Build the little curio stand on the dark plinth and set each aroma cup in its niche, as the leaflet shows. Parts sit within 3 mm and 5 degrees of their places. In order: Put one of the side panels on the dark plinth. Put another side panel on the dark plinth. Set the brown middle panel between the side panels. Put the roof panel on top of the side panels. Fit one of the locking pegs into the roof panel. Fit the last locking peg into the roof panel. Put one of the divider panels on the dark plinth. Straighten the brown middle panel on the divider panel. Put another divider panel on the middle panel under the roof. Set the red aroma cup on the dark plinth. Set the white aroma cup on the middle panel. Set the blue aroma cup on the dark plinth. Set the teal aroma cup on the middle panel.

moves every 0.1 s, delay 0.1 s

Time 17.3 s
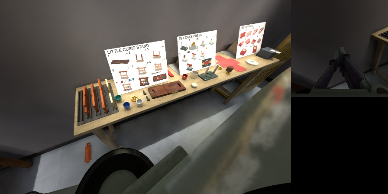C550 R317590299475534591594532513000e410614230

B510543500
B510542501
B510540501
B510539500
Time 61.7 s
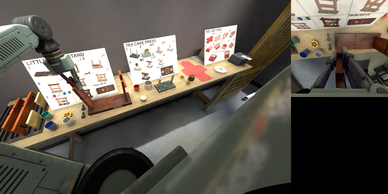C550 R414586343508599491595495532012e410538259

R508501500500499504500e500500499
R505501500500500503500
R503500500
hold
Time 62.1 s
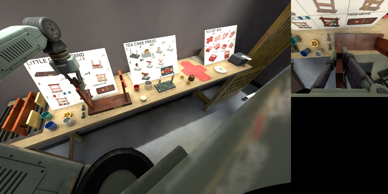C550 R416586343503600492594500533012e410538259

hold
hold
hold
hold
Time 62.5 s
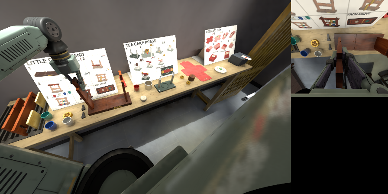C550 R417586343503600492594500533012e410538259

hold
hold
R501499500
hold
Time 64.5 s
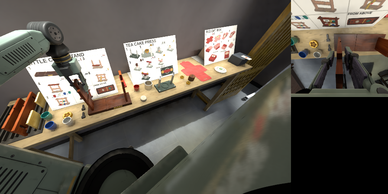C550 R417589343503600492594500533030e410539259

hold
hold
R500488501
R500475502
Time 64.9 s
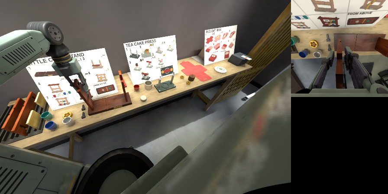C550 R417587343503600492594500533030e410538259

R500465502
R498459501501501501500
R491456491505504501500
R484457479510507502500
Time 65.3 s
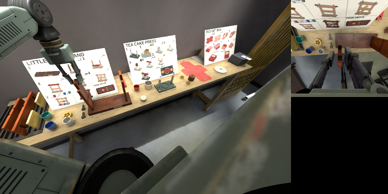C550 R415570342502600495595500530030e413532258

R478463469513509503500
R476467465515511504500
R474471463516511505500
R471474462516511505500
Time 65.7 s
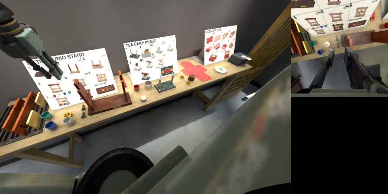C550 R405555328497598518599500515030e413532235

R467478461516511505500
R465482462517510505500
R462489464517509505500
R460496464517508505500
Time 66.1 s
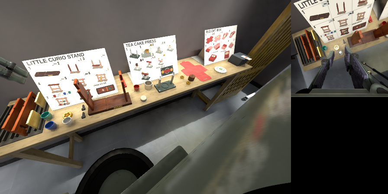C550 R390547312494590543600506501030e413544215

R457506466517505504500
R457514468517503504500
R459522474515500503500
R460529477514498502500
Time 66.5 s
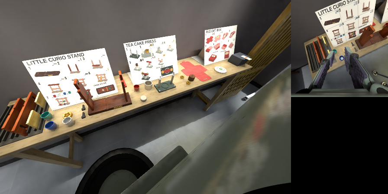C550 R371552298492576564599512498030e414565201

R462536481514496501500
R463540484513494501500
R467541488512493500500
R470544490512492499500
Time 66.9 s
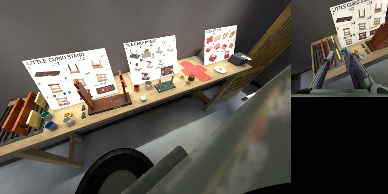C550 R355569291486562577599512508030e417586196

R472546491511491499500
R474547493511491499500
R476549496511490499500
R477550497511489499500
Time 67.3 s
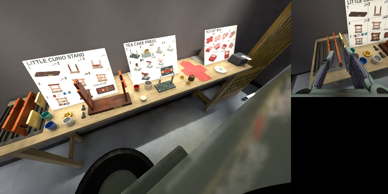C550 R343590288476548584597508523030e423608195

R479549498510489499500
R480546499510490499500
R483538503508492499500
R487527507505495499500
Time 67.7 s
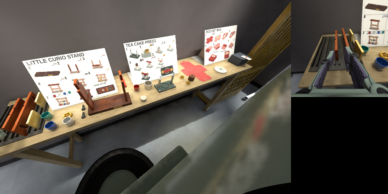C550 R335610288464536586593501538030e431625199

R492515509
R495508509500499500500
R497503505500499500500
hold
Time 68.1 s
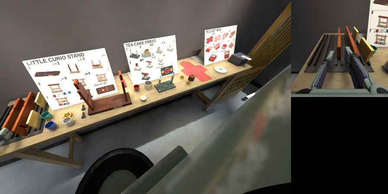C550 R332614291463534586592500539030e430627202

hold
hold
hold
R497502508
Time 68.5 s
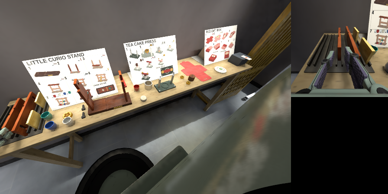C550 R332614291463534586592500540030e430627202

R493505515
R491508519
R491509520
R492507518
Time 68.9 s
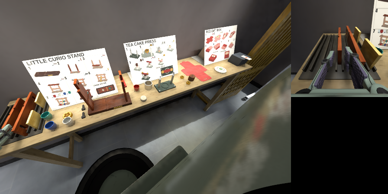C550 R329617299463534586592500539030e427626206

R493506515
R495504511
R497503508
hold
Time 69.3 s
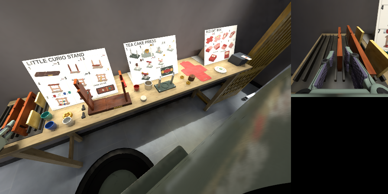C550 R326619304463534586592500539030e424626210

R500501501
hold
R500500500
hold
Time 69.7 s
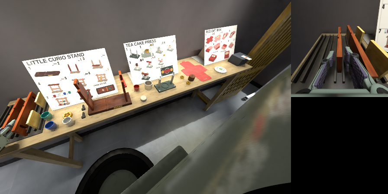C550 R326619304463534586592500540030e424626210

hold
R500500500500500500470
hold
hold
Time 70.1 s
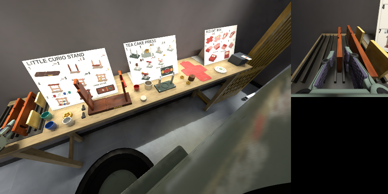C550 R326619304463534586592500540022e424626210

hold
hold
hold
hold
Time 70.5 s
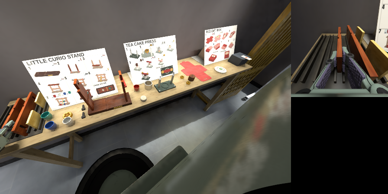C550 R326619304463534586592500540012e424626210

hold
hold
hold
R500488500
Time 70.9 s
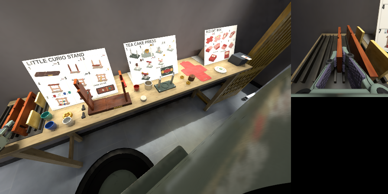C550 R326619304463534586592500540012e424626210

R500475500
R500461500
R501455500502500499500
R505458498506500492500
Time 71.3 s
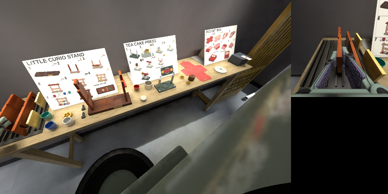C550 R326604304463534586592499540012e420618208

R509468496511500485500
R512482494514499480500
R513495493515500476500
R514501493515501475500
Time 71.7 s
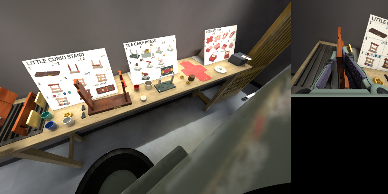C550 R331596302472528592586466537012e420618207

R514502493514501475500
R514503493513501474500
R515504492513502473500
R515505492512502474500
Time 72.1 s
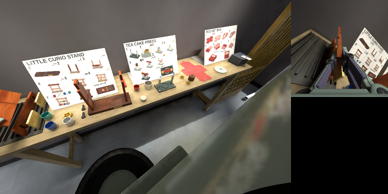C550 R337597299482518597566429525012e424623206

R515506491511501474500
R515508490510501473500
R516509490510502473500
R516510490510503474500
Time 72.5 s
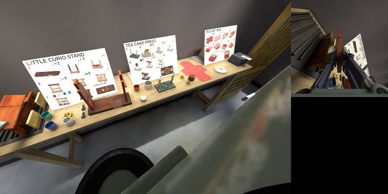C550 R344601294489508599532406511012e430629205

R514510490509503475500
R512514491507502480500
R508517494505501486500
R504515498502501493500
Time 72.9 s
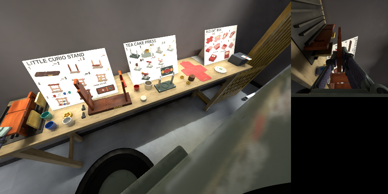C550 R349607291493500600502400500012e436635205

R501511499501501498500
R501506500
hold
R500499500
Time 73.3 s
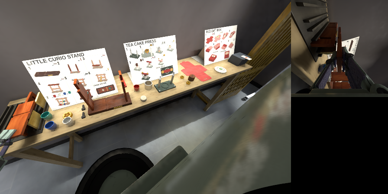C550 R350610291494500600500400500012e436636205

R500499500500500500500
hold
R500500500
hold
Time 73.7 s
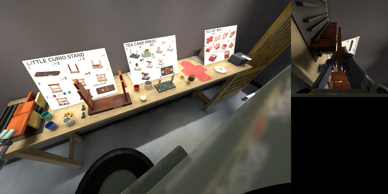C550 R350610291494500600500400500012e436636205

hold
R499503499
R499507499
hold
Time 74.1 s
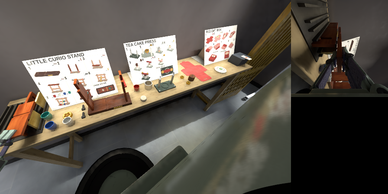C550 R349611290494500600500400500012e437637206

R500502500500500501500
hold
hold
R500500500500500500540
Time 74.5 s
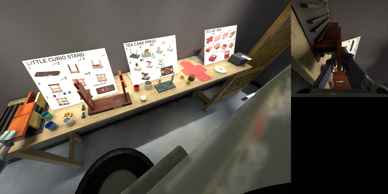C550 R349612290494500600501400500012e437637206

R500500500500500500540
R500500500500500500540
R500500500500500500540
R500500500500500500540
